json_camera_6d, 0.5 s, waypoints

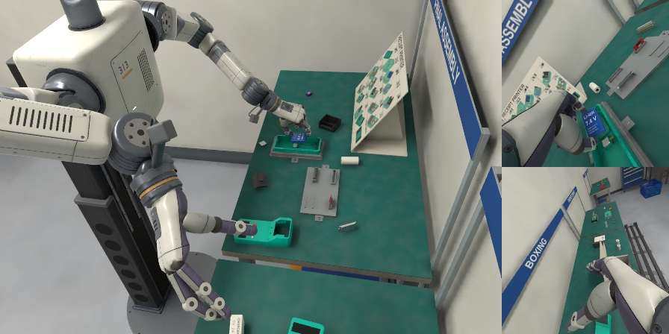R -20 136 533, 86 46 22, -30 81 -50, 96, tips 15 -12 123, 21 106 124, 4 106 125, -13 107 122, -28 104 102. L 172 -116 1399, 36 62 70, -89 -2 46, 31, tips 14 -14 124, 15 -76 125, 6 -44 66, -10 -42 59, -22 -40 53. Camera 961, -9 -73 -68
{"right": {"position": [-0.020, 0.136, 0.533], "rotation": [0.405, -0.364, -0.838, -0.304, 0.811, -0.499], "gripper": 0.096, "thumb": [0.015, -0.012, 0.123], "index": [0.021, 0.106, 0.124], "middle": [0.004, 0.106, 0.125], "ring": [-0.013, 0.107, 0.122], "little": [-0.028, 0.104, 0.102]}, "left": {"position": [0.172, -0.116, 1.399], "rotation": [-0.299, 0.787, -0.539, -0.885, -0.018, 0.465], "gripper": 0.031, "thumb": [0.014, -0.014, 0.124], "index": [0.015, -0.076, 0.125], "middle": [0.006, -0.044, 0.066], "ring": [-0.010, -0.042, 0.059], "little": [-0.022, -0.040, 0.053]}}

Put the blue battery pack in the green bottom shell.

{"right": {"position": [-0.020, 0.137, 0.533], "rotation": [0.406, -0.364, -0.839, -0.304, 0.811, -0.499], "gripper": 0.096, "thumb": [0.015, -0.012, 0.123], "index": [0.021, 0.106, 0.124], "middle": [0.004, 0.106, 0.125], "ring": [-0.013, 0.107, 0.122], "little": [-0.028, 0.104, 0.102]}, "left": {"position": [0.204, -0.107, 1.419], "rotation": [-0.174, 0.897, -0.406, -0.969, -0.083, 0.233], "gripper": 0.017, "thumb": [0.015, -0.017, 0.124], "index": [0.015, -0.072, 0.126], "middle": [0.006, -0.044, 0.067], "ring": [-0.010, -0.042, 0.059], "little": [-0.021, -0.040, 0.054]}}
